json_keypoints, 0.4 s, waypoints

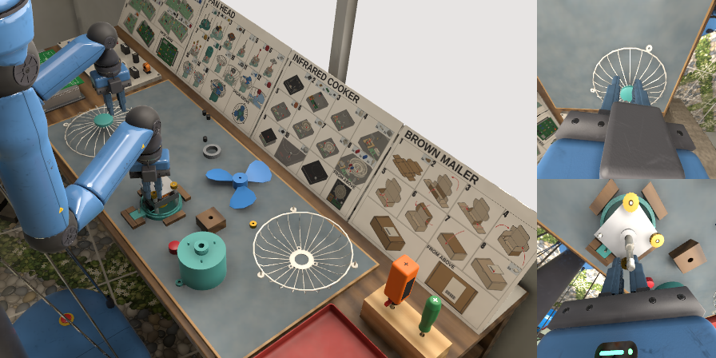R 353 -80 104, 0 0 -100, 86 -51 0, 16. L 419 229 149, 0 0 -100, -99 14 0, 24. Base. Camera -72 -1022 1131, 46 55 -70, 78 -62 3
{"right": {"points": [353.2, -80.2, 224.3, 337.7, -70.9, 104.4, 368.3, -89.1, 104.3]}, "left": {"points": [419.1, 229.0, 269.2, 397.5, 231.7, 149.1, 441.5, 225.6, 149.3]}, "base": [0.0, 0.0, 0.000]}

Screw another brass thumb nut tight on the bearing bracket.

{"right": {"points": [353.5, -80.5, 222.3, 332.4, -66.0, 102.4, 373.9, -94.9, 102.3]}, "left": {"points": [419.7, 228.6, 269.4, 398.0, 231.3, 149.3, 442.0, 225.2, 149.4]}, "base": [-0.2, 0.0, 0.000]}
